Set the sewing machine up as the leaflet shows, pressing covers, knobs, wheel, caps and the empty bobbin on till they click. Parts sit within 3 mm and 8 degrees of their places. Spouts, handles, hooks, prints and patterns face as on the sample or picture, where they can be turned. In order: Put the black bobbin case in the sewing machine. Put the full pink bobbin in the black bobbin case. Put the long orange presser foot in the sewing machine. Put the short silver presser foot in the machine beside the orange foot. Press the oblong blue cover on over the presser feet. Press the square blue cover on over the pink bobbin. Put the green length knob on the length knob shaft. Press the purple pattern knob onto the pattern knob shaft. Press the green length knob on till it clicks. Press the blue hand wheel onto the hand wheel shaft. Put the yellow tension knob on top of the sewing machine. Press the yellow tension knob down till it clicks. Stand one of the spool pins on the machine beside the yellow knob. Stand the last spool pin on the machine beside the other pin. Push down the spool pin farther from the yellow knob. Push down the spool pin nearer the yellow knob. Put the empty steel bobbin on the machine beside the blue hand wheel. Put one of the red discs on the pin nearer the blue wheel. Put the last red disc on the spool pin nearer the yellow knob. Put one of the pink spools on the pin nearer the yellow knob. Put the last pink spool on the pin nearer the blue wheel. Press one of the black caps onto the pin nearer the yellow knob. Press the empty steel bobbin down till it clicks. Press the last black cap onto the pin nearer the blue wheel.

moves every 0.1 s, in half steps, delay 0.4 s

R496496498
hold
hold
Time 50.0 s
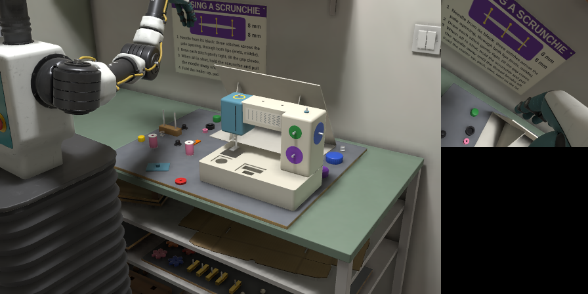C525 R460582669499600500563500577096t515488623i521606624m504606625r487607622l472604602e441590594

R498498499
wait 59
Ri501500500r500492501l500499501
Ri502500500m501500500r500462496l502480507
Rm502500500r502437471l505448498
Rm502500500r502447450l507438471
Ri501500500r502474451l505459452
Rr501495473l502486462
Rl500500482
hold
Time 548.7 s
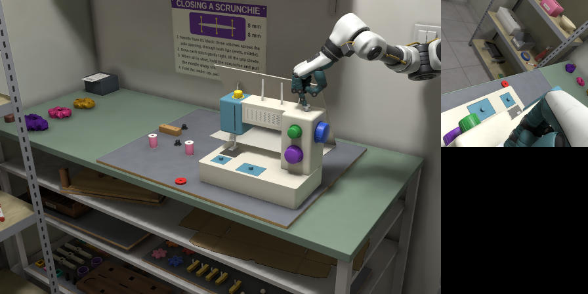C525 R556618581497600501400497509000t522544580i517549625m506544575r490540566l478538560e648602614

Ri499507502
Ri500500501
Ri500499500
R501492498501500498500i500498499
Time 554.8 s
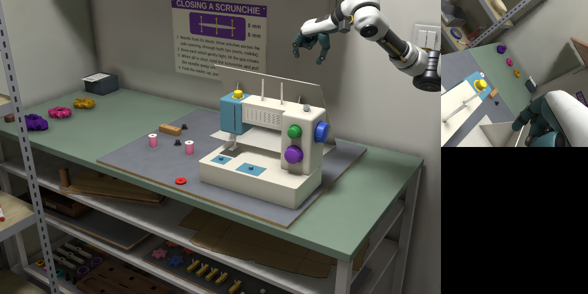C525 R562592602491594533411478539030t515515624i515578625m506544574r490540566l479539559e648602591

B524530455
R504498500 B516520469
B508510484
hold
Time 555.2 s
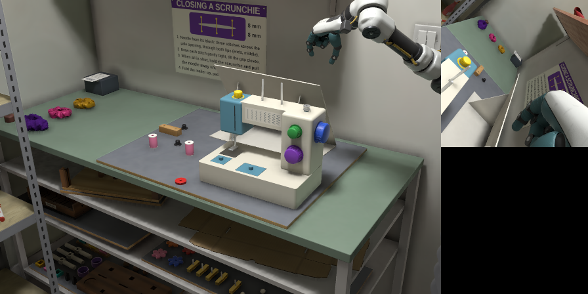C525 R571593604499594534421478557030t515515624i515578625m506544574r490540566l479539559e655601576

R506496501500500500500
hold
hold
hold
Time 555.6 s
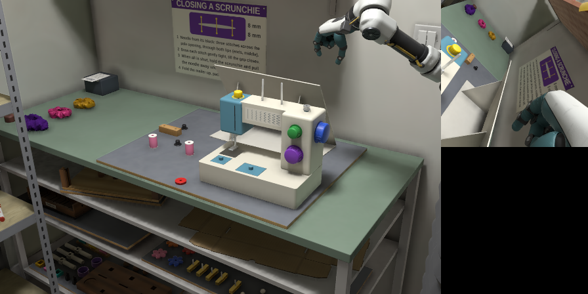C525 R576593604503594534427478565030t515515624i515578625m506544574r490540566l479539559e658600568

hold
hold
hold
hold
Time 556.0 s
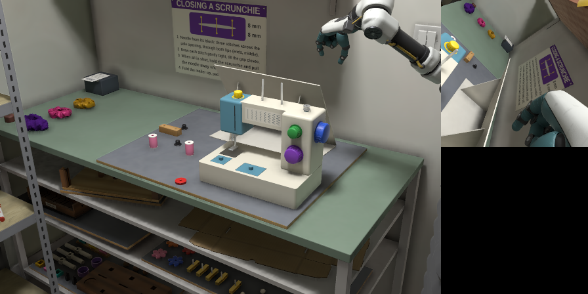C525 R578593606502594534427478565030t515515624i515578625m506544574r490540566l479539559e657602568

hold
hold
hold
hold
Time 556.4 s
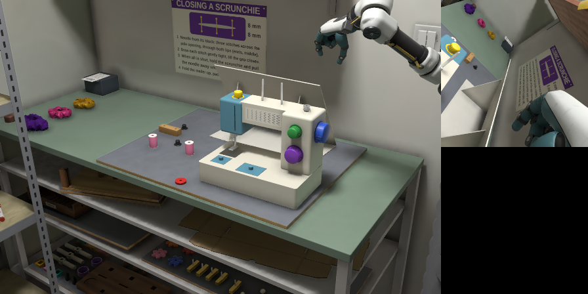C525 R577593605503594534427478565030t515515624i515578625m506544574r490540566l479539559e656602568

hold
hold
R493518497496498498500
R485542495490496498500
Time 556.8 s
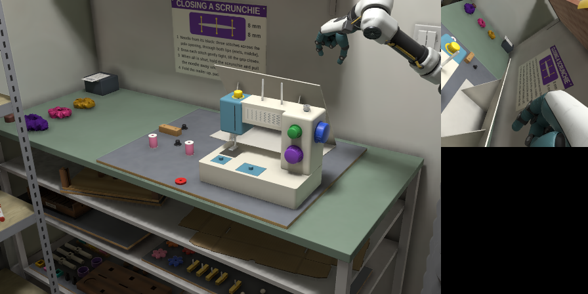C525 R577593605503594534427478565030t515515624i515578625m506544574r490540566l479539559e656602568

R477574493484494497500
R470594493478492499500
R468610492474492499500
R469614490473492501500
R470616488472492503500
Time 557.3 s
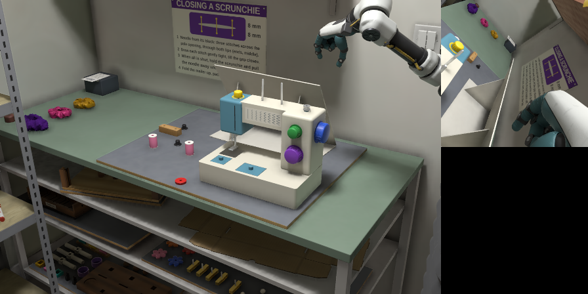C525 R576596605503595532426480565030t515515624i515578625m506544574r490540566l479539559e656603567

R473616487471494506500
R476618491467498509500
R478614494465500514500
R481604502467506520500
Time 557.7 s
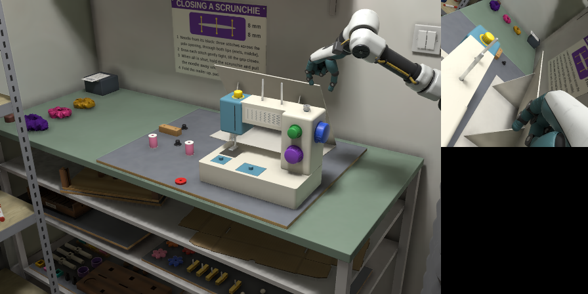C525 R570616603503599517423491563030t515515624i515578625m506544574r490540566l479539559e655611561

R484588510467510522500
R487572518470516526500
R488558525472520527500
R488548530476524528500
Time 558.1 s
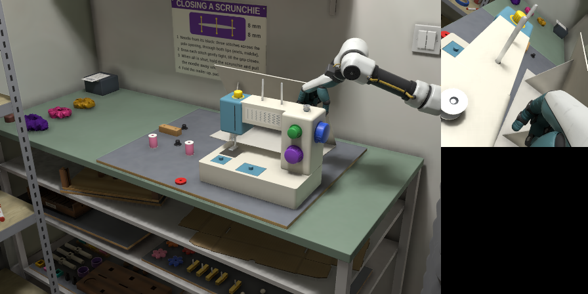C525 R565642601496600492422501562030t515515624i515578625m506544574r490540566l479539559e656617556

R488540534478526527500
R487536533480526528500
R487534533483528527500
R483536527484528525500
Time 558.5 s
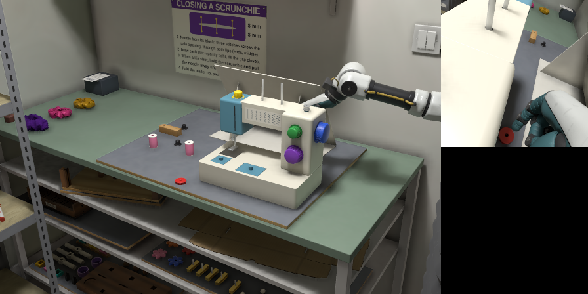C525 R562654603481595476427502568030t515515624i515578625m506544574r490540566l479539559e657617555

R481536522486528525500
R482534511489522519500
R483530503491518514500
R489516499496510509500
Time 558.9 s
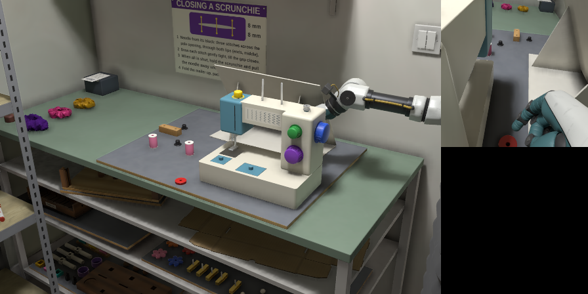C525 R558662610459586469439500580030t515515624i515578625m506544574r490540566l479539559e656618554

hold
hold
hold
hold
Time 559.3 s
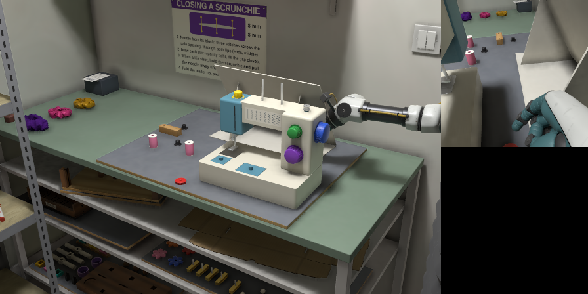C525 R554669613443576469453500588030t515515624i515578625m506544574r490540566l479539559e651622550

hold
R504496497
hold
R504494497
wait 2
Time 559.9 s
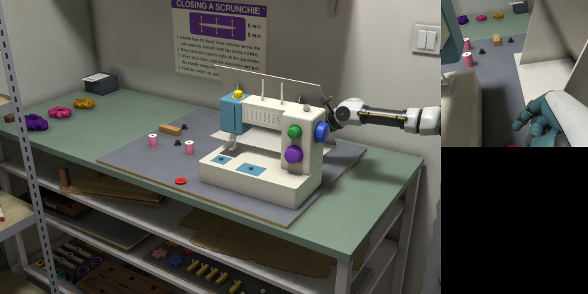C525 R554670614442575470454500589030t515515624i515578625m506544574r490540566l479539559e651622550

hold
hold
hold
hold
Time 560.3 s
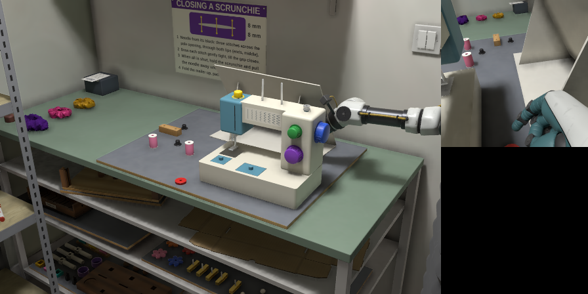C525 R554670613442575470454500589030t515515624i515578625m506544574r490540566l479539559e652622550

hold
hold
hold
hold
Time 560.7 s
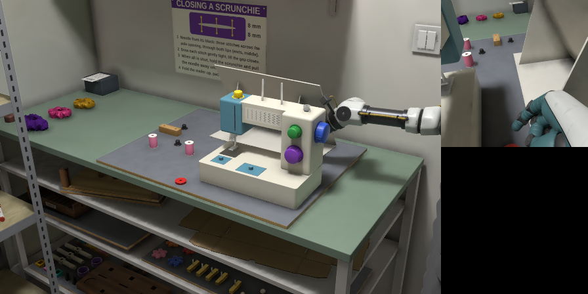C525 R554670613442575470454500589030t515515624i515578625m506544574r490540566l479539559e652622550

hold
hold
hold
hold
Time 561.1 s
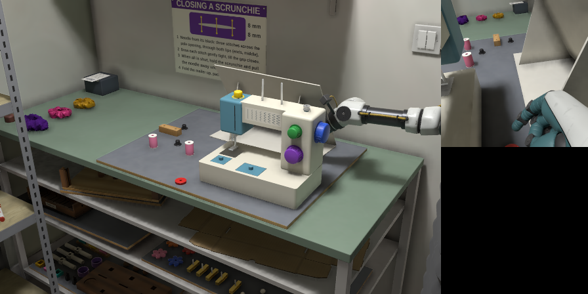C525 R554670614442575470454500589030t515515624i515578625m506544574r490540566l479539559e652622550

hold
hold
hold
hold
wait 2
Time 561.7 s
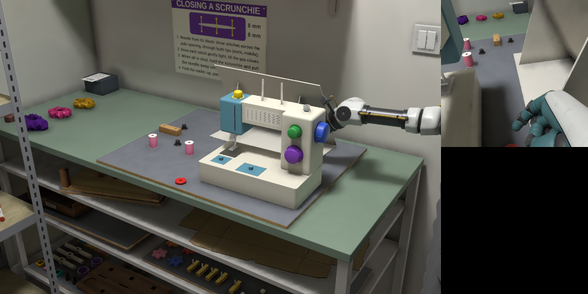C525 R554670614442575470454500589030t515515624i515578625m506544574r490540566l479539559e652622550

hold
hold
hold
hold
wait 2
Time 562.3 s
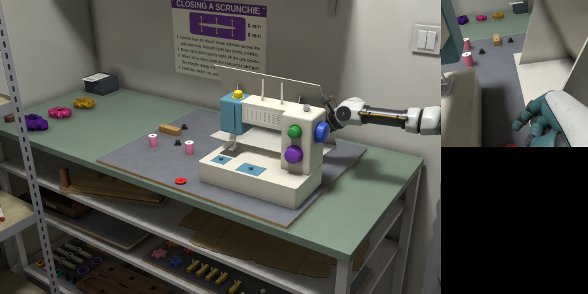C525 R554670613442575470454500589030t515515624i515578625m506544574r490540566l479539559e652622550

hold
hold
hold
hold
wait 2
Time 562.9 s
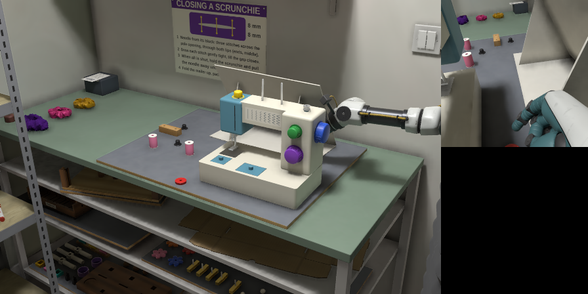C525 R554670613442575470454500589030t515515624i515578625m506544574r490540566l479539559e652622550

hold
hold
hold
hold
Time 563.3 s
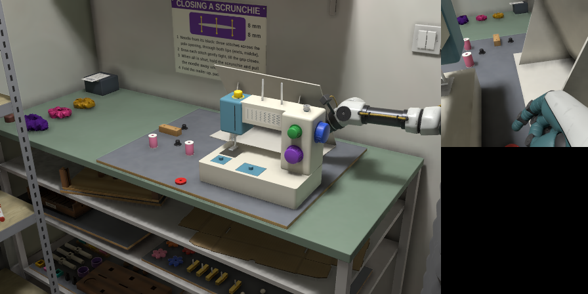C525 R554670613442575470454500589030t515515624i515578625m506544574r490540566l479539559e652622550

hold
hold
hold
hold
hold
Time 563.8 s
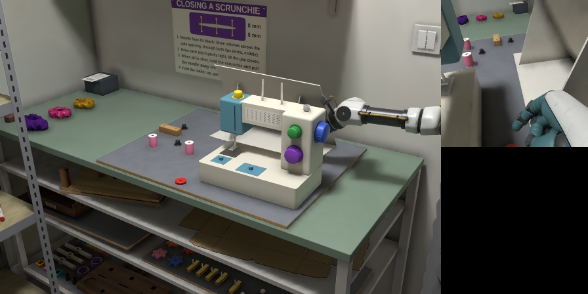C525 R554670613442575470454500589030t515515624i515578625m506544574r490540566l479539559e652622550

hold
hold
hold
hold
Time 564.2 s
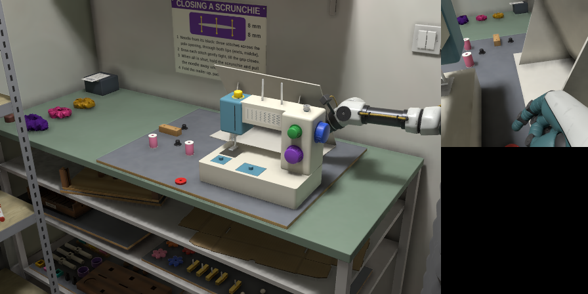C525 R554670613442575470454500589030t515515624i515578625m506544574r490540566l479539559e652622550

hold
hold
hold
hold
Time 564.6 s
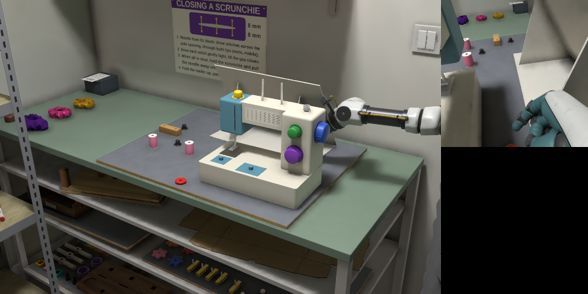C525 R554670613442575470454500589030t515515624i515578625m506544574r490540566l479539559e652622550

hold
hold
hold
hold
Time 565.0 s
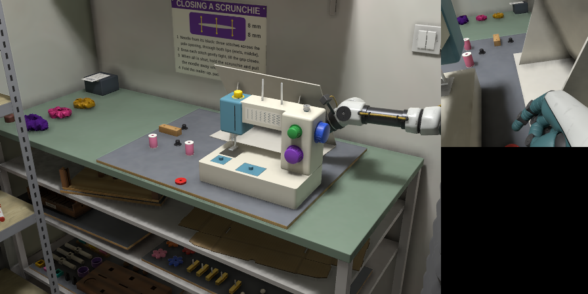C525 R554670613442575470454500589030t515515624i515578625m506544574r490540566l479539559e652622550

hold
hold
hold
hold
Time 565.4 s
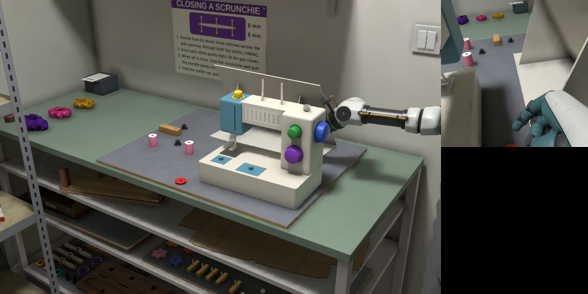C525 R554670613442575470454500589030t515515624i515578625m506544574r490540566l479539559e652622550

hold
hold
hold
hold
hold
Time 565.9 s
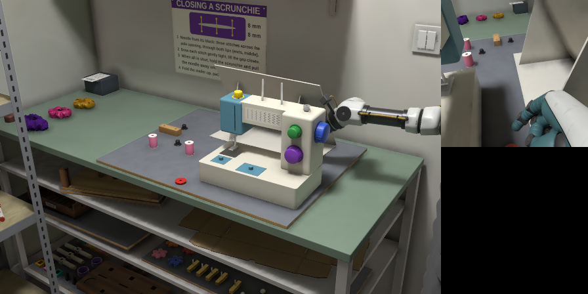C525 R554670613442575470454500589030t515515624i515578625m506544574r490540566l479539559e652622550

hold
hold
hold
hold
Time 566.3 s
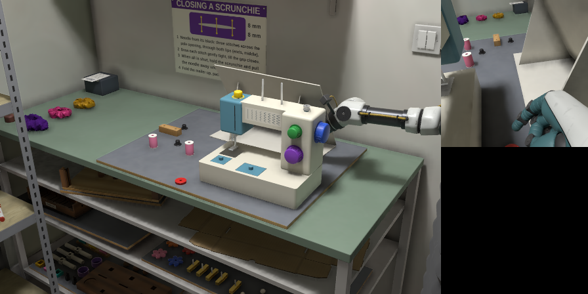C525 R554670613442575470454500589030t515515624i515578625m506544574r490540566l479539559e652622550

hold
hold
hold
hold
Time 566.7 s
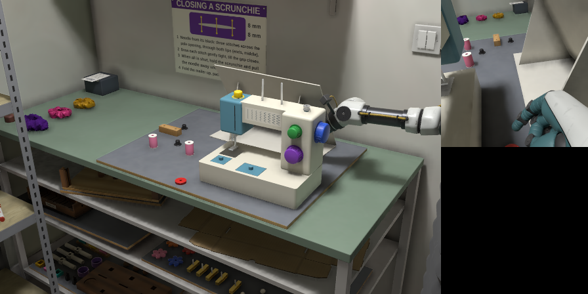C525 R554670613442575470454500589030t515515624i515578625m506544574r490540566l479539559e652622550

hold
R496510500501500498500
R489526504
R483540508501500498500
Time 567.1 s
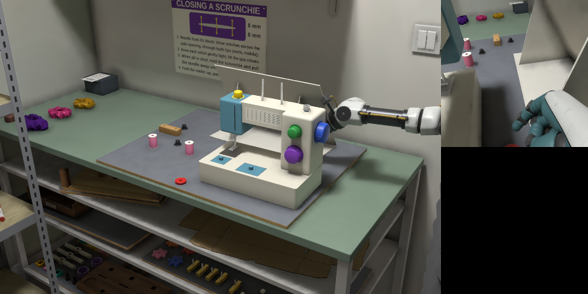C525 R554670613442575470454500589030t515515624i515578625m506544574r490540566l479539559e652622550

R483544508501500498500
R489538506
R496532500501500498500
R500524500
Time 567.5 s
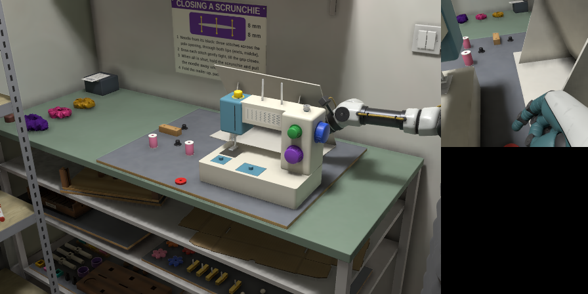C525 R553672614442576470454500589030t515515624i515578625m506544574r490540566l479539559e649622550

R501520498
R500512496
hold
hold
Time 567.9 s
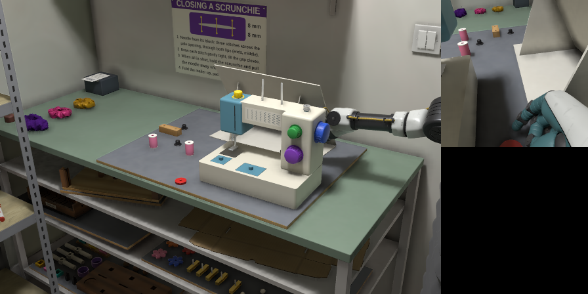C525 R551680616443576470454500589030t515515624i515578625m506544574r490540566l479539559e641621549

R502500496t499506500i499496500
hold
Ri500495500
Rt499505500
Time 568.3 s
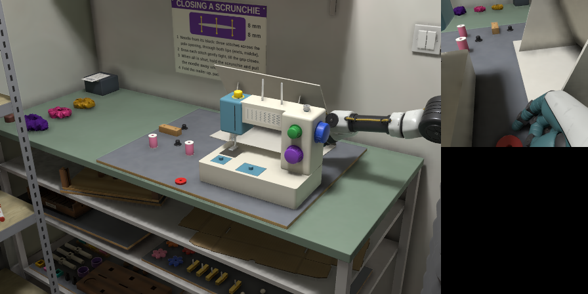C525 R551683616443577470454500589030t516515624i515578625m506544574r490540566l479539559e639621549

Ri500495500
Rt499504500i500496500
Rt499505500i500496500
Rt499505500i500495500
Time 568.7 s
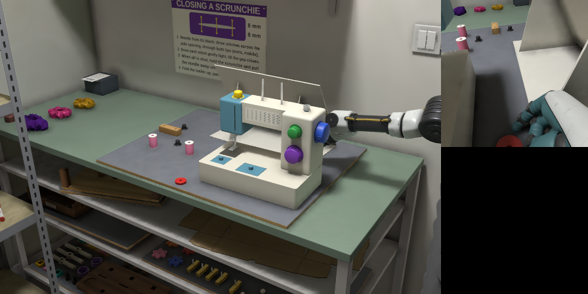C525 R551683616443577470454500589026t516519624i515577625m506544574r490540566l479539559e638621549

Rt499506500
Ri500495500
Rt499504499i500497500
Rt499505498i500496499m500500499r500500499
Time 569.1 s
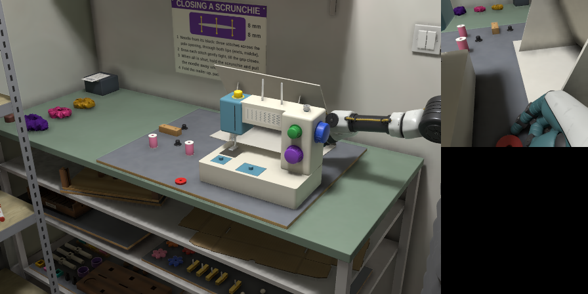C525 R551683616443576470454500589022t516521625i515573625m506544574r490540566l479539559e638621549

Rm500500497r500500497l500500498
Rt499506499i500495499
R501498494m500500497r500500497l500500498
R503488495
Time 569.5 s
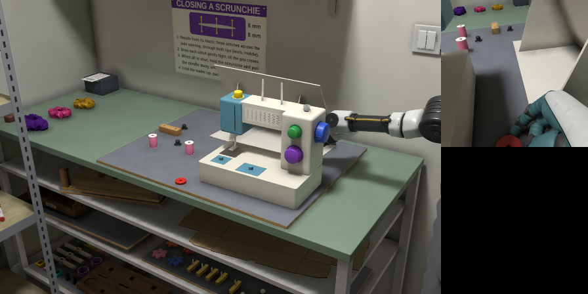C525 R551683616443576470454500589019t517523625i515570626m506544574r490540566l479539559e638621549

R503478495
R504468497
R503462495
R509456491
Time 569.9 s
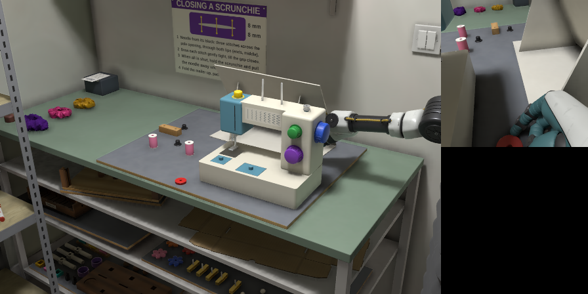C525 R551683616443577470454500589018t516524624i515570625m506544571r490540563l479539557e638621549

R514452484
R517452483t501505499m500500499r500501499l500500499
R514458484
R509474491
